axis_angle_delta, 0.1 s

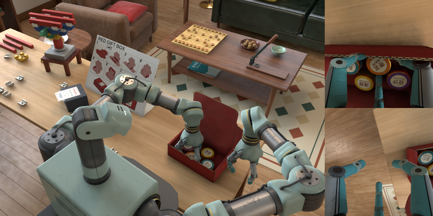R 489 -231 881, -11 -12 -99, 66 74 -16, 70, tips 0 -43 146, 37 22 146, -37 22 146. L 507 13 764, -8 -12 -99, -49 87 -6, 70, tips 0 43 146, 37 -21 146, -37 -21 146. Base. Camera -229 -419 1806, 58 47 -67, 63 -78 0

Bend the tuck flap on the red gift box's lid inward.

right position: 0.0 0.0 0.0; rotation: -0.99 -0.07 0.09 0.1; gripper: 7.0; thumb: 0.0 0.0 0.0; index: 0.0 0.0 0.0; middle: -0.1 0.0 0.0
left position: 0.0 0.0 3.4; gripper: 7.0; thumb: 0.0 0.0 0.0; index: 0.1 -0.1 0.0; middle: 0.0 0.0 0.0
base: 0.0 0.0 0.0
